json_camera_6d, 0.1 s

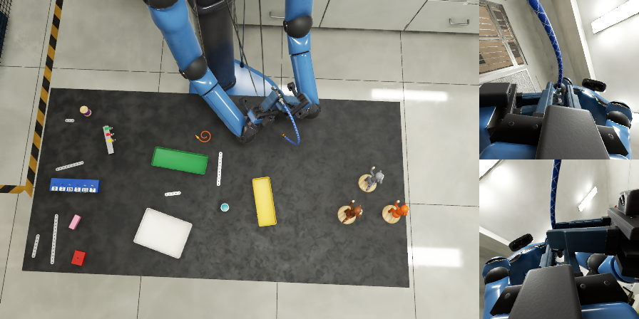R 126 -215 1278, 46 -53 -71, 75 -20 63, 21. L 148 -188 1271, -55 1 -84, 68 -58 -45, 25. Base. Camera 1516, 0 -22 -98
{"right": {"position": [0.126, -0.215, 1.278], "rotation": [0.477, 0.823, -0.309, 0.751, -0.199, 0.629], "gripper": 0.021}, "left": {"position": [0.148, -0.188, 1.271], "rotation": [0.487, 0.817, -0.309, 0.679, -0.577, -0.454], "gripper": 0.025}, "base": [0.000, 0.000, 0.000]}

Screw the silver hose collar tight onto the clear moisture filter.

{"right": {"position": [0.126, -0.215, 1.278], "rotation": [0.478, 0.823, -0.307, 0.727, -0.175, 0.664], "gripper": 0.000}, "left": {"position": [0.149, -0.187, 1.271], "rotation": [0.478, 0.823, -0.308, 0.655, -0.568, -0.498], "gripper": 0.025}, "base": [0.000, 0.000, 0.000]}
